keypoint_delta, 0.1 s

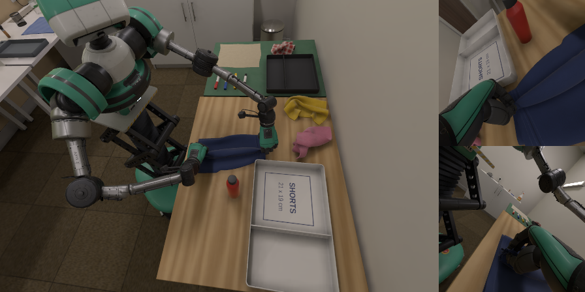R -185 836 541, 4 91 41, 10 -41 90, 1, tips 15 41 122, 20 58 125, 4 57 125, -12 53 122, -28 55 110. L 109 841 560, -2 97 24, -5 -24 97, 0, tips 16 -48 121, 15 -61 126, 4 -54 124, -12 -50 122, -28 -52 109. Base. Camera 876, -8 82 57, 99 10 0

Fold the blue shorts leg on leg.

R499498498500499504499503496t501504499i500496499m500499499r500502500l500502500 L500499500500501498500501497t500508502i505507498m500496501r500492500l500493500 B500500500
